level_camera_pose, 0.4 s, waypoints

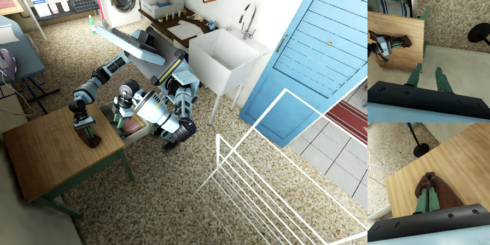R -494 1051 609, 33 76 -56, -91 11 -39, 5. L -254 763 530, -36 90 -24, 55 0 -83, 36. Base. Camera 1806, 8 81 59, 100 -10 0
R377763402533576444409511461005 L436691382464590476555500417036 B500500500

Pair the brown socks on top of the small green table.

R374763402536575444409515461000
